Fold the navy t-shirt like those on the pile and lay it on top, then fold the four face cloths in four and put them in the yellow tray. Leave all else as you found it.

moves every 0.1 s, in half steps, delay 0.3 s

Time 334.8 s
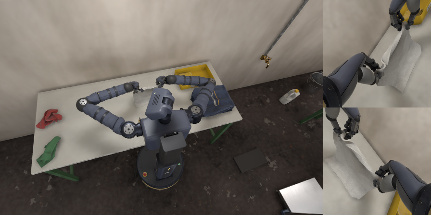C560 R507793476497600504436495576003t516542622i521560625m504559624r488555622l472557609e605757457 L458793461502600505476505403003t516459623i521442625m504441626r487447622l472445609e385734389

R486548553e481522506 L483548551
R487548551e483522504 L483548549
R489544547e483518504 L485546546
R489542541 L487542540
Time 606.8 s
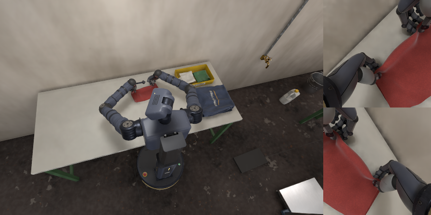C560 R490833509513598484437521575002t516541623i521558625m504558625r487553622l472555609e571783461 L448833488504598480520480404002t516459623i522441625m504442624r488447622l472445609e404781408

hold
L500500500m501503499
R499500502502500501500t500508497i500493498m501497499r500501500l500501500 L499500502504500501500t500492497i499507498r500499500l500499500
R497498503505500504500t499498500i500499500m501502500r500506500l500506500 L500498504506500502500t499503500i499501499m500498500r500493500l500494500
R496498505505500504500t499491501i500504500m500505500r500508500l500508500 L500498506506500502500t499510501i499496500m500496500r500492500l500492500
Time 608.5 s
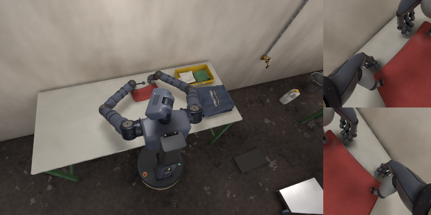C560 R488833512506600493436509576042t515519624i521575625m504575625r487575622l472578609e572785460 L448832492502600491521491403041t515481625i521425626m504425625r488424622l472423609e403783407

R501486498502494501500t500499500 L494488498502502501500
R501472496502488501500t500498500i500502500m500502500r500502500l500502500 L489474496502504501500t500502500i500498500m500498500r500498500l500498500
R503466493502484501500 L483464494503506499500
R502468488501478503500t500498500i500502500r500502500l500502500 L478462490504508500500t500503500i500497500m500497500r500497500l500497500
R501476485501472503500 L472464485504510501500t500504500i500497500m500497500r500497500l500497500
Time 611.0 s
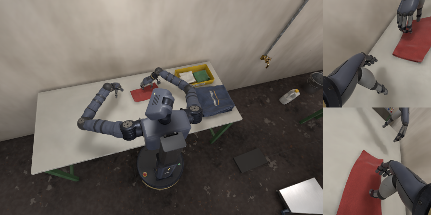C560 R478823491498600499403498476057t515511624i521583625m504583625r487583621l472586609e569783461 L415807467500600499483499402093t515507624i521399626m504399626r487398622l472399604e378766370

R493504491500486500500 L492494488500504500500
R497502497 L496496494
R500500500500498500500
L500500500
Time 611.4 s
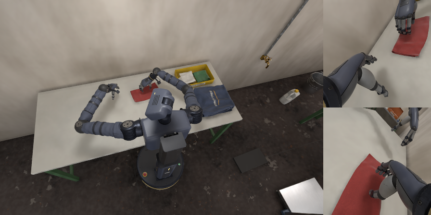C560 R476824488497600499409497459059t515509624i521583625m504584625r487585621l472587609e565783461 L411805462500600500477500403096t515512623i521396625m504394626r487393622l472396603e377764364

hold
hold
R500504500
R499510502
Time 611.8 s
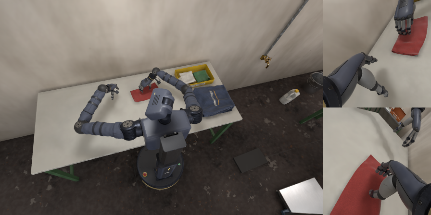C560 R475824487497600499410497456059t515509624i521583625m504584625r487585621l472587609e564783461 L410805462500600500476500403096t515512623i521399626m504394626r487393622l472395602e376763363

R499516504
R499520504
R499524504500502500500
R499526502
R501524503
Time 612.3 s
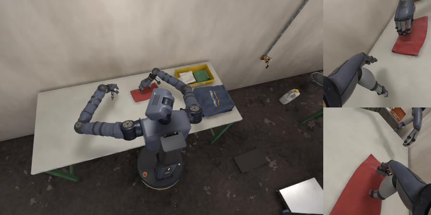C560 R475826488497600499410497456059t515509624i521583625m504584625r487585621l472587609e563784460 L410805462500600500476500403096t515512623i521399626m504394626r487393622l472395602e376763363

R501520503
R500516500
R500512500
R500506500
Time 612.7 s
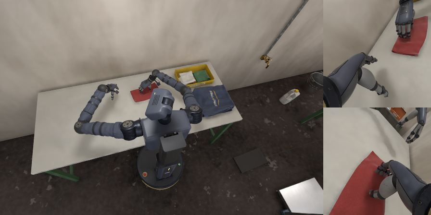C560 R475832488497600499410497457059t515509624i521583625m504584625r487585621l472587609e562786459 L410805462500600500476500403096t515512623i521399626m504394626r487393622l472395602e376763363

hold
hold
R500500500
R500502500
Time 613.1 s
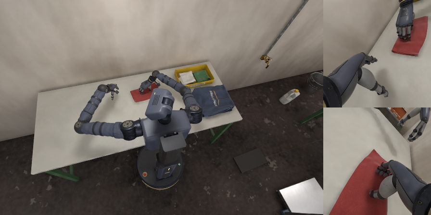C560 R475834488497600499410497457059t515509624i521583625m504584625r487585621l472587609e562787459 L410805462500600500476500403096t515512623i521399626m504394626r487393622l472395602e376763363

R500504500
R500504500
R500504500
R500504500
R500504500
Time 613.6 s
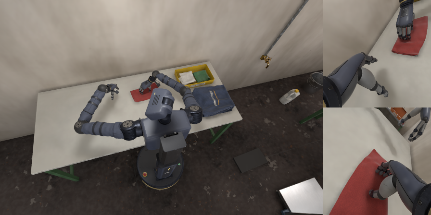C560 R475835488497600499410497457059t515509624i521583625m504584625r487585621l472587609e562787459 L410805462500600500476500403096t515512623i521399626m504394626r487393622l472395602e376763363

R500506500
Rt500501501
Rm500501501
R500506500t500504500i500498500m500498500r500497500l500497500
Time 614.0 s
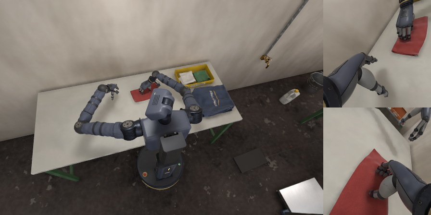C560 R475835488497600499410497457060t515509624i521583625m504584625r487585621l472587609e562788459 L410804462500600500476500403096t515512623i521399626m504394626r487393622l472395602e376763363

Rt500507499i500496500m500499500r500493500l500494500
R500508500t501514499i500493500m500497500
Rt501519498i499490500m500495500r500495500l500496500
Rt501514499m500495500r500496500l500496500
Rt500507499m500495499r500495500l500494500
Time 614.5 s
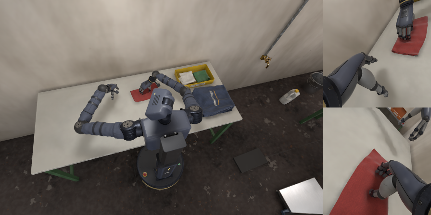C560 R475836488497600499410497457055t515512624i521581625m504583625r487580621l472582609e561788459 L410804461500600500476500403096t515512623i521399626m504394626r487393622l472395602e376763363

R500508500t500501500i500496500m500495500r500493500l500493500
Rt500498501r500494500l500494500
R503508499t500498501i501498500
R502508501498500499500m500498500r500497500l500497500
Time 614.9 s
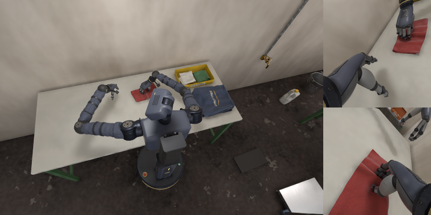C560 R475836488497600499410497457034t515526623i520573625m504577624r487575622l472576609e561788459 L410805461500600500476500403096t515512623i521399626m504394626r487393622l472395602e376763363

Rr500497500
Rt500496500i500501500m500500501r500501500l500501500
Rt500493500i500504500m500503500r500506500l500507500
Rt499490501i500507500m500505500r500510500l500510500
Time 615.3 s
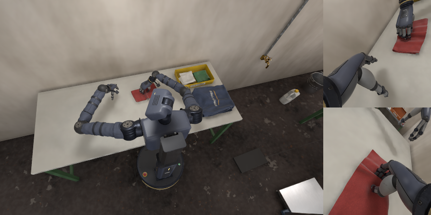C560 R474836488497600498410496457033t516525624i521571625m504574625r487569622l472571609e561788459 L410804461500600500476500403096t515512623i521399626m504394626r487393622l472395602e376763363

Rm500505500l500508500
Rt500491501i500506500
Rt500491501m500503501
Rt500491501
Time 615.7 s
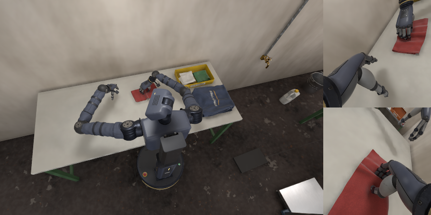C560 R474836488497600498410496457040t515521624i521576625m504577625r487576622l472578610e561788459 L410804461500600500476500403096t515512623i521399626m504394626r487393622l472395602e376763363

Rt500498501i500498501m500498501r500497500l500498500
Rt500506500i500497500m500499500r500495500l500495500
Rt501514498i500494499m500497499
Rt501520496i500491498m500495498
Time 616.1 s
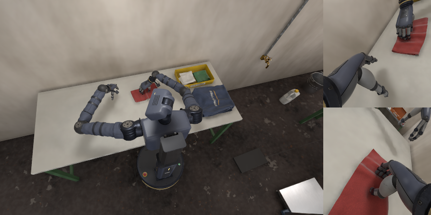C560 R474836488497600499410497457049t515516624i521579625m504579625r487579622l472580610e561788459 L410804461500600500476500403096t515512623i521399626m504394626r487393622l472395602e376763363

Rt501518496m500495499r500498500l501498500
Rt501512498i500493500m500495500r500497500l501497500
Rt501506499i500494500m500495500r500496500l500496500
Rt500504500m500495500r500496500l500496500
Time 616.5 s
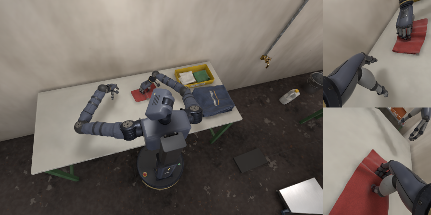C560 R475836488497600499410497457029t515530622i521572624m504575624r487574622l472575610e561788459 L410804462500600500476500403096t515512623i521399626m504394626r487393622l472395602e376763363

Rt500505499i500494499m500495500r500496500l500496500
R502508501t500505499m500496500r500496500l500496500
Rt500505499i499494499m500496500r500496500l500496500
Rt500505499m500496500
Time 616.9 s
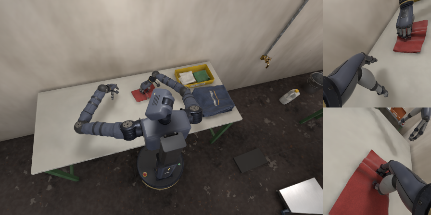C560 R475836488497600498410496457016t516538621i521567624m504570624r487569621l472571610e561788458 L410804461500600500476500403096t515512623i521399626m504394626r487393622l472395602e376763363

R504508500t501506498i500495499r500498500l500498500
Ri500495499m500496499r500498500l500498500
R504510501t501506498i500494499r500498500
Rl500498500
hold
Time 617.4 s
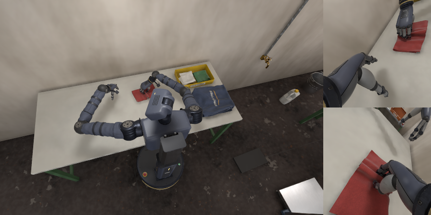C560 R474836488496600498410496456012t516539621i521565624m504567624r487565621l472567610e561788458 L410804461500600500476500403096t515512623i521399626m504394626r487393622l472395602e376763363

Rt501507498m500496500r500499500
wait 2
Ri500494499r500498500l500499500
R504508501t501508498m501496499
Ri500493498
Rm500496499r500498500l500499500
Rt501508497m500495499
Ri500493498
Rl500499500
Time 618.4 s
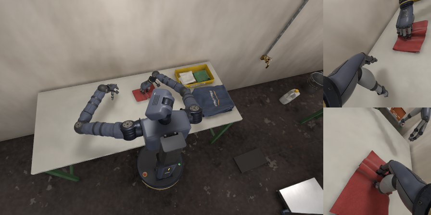C560 R475836488496600498410496457009t516540622i521564625m504565625r487561622l472563610e561788458 L410804461500600500476500403096t515512623i521399626m504394626r487393622l472395602e376763363

R500500500500500500500
R502502501
hold
R504500501t500509497
R504494501
R504488501499500497500
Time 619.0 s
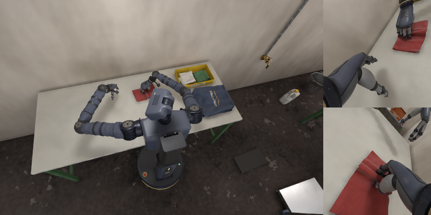C560 R474836488496600498410496456009t516540622i521563625m504564625r487561622l472562610e561788458 L410805462500600500476500403096t515512623i521399626m504394626r487393622l472395602e376763363

R502484501i499492498r500498500
R500484500
R500486500m500496499
R502488501l500499500
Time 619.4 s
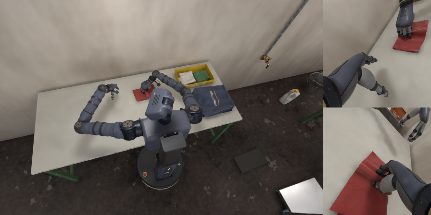C560 R475834489497600498410497457009t516540622i521564625m504564625r487561622l472562610e562787459 L410805462500600500476500403096t515512623i521399626m504394626r487393622l472395602e376763363

R502492501t501510497
R500496500i500492498
Rm500495499
Rt501510496m500495498r500498499l501499500
